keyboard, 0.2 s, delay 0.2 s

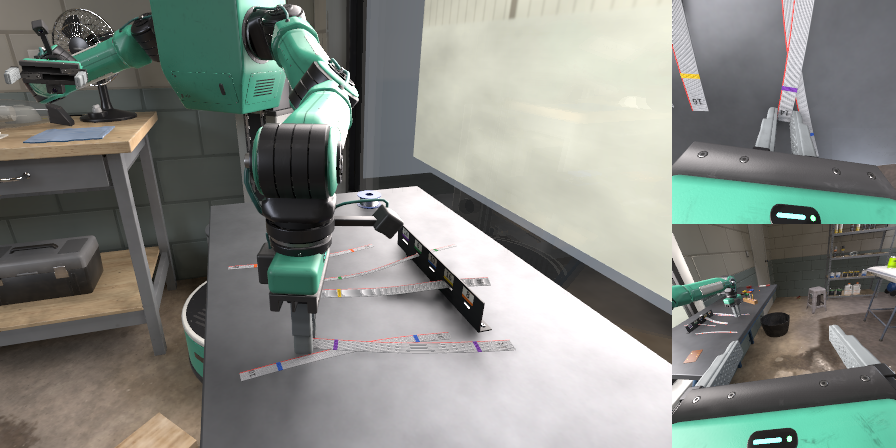R -613 63 894, 39 10 -92, -91 -9 -39, 110. L -37 310 375, 0 100 0, -9 0 -100, 17. Camera 1173, 0 41 91, 100 1 0

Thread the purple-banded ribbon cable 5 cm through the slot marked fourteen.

L> a26 w1 q1 x4
